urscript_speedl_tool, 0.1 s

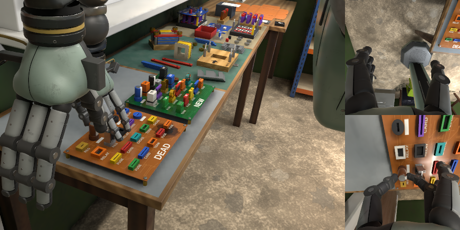R -157 423 660, -1 100 0, 92 1 -38, 16, tips 0 -18 145, 23 79 145, 0 15 146, -23 84 143. L -112 255 326, 0 100 0, 36 0 93, 126, tips 0 76 145, 23 -74 147, 0 -74 147, -23 -74 147. Base. Camera 471, 4 51 86, 100 -8 0

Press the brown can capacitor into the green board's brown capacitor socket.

speedl(in_tool([0.000, 0.001, -0.035, 0.00, 0.00, 0.00]), a=5) # right
rq_move(253) # right
set_thumb([0.000, 0.026, -0.018]) # right
set_index([0.000, 0.000, 0.000]) # right
set_middle([0.000, -0.042, -0.035]) # right
set_ring([0.000, 0.011, -0.003]) # right
speedl(in_tool([0.000, 0.000, 0.000, 0.00, 0.00, 0.00]), a=5) # left
rq_move(0) # left
set_thumb([0.000, 0.000, 0.000]) # left
set_index([0.000, 0.000, 0.000]) # left
set_middle([0.000, 0.000, 0.000]) # left
set_ring([0.000, 0.000, 0.000]) # left
set_base([0.000, 0.000, 0.00])
